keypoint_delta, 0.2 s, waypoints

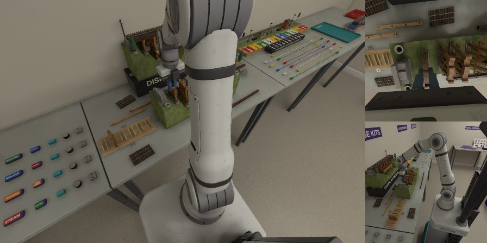R -49 490 563, 0 100 0, 84 0 54, 11. Base. Head -27 53. Camera 676, 0 80 60, 100 0 0

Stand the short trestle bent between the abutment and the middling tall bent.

R500506500504501503496501498
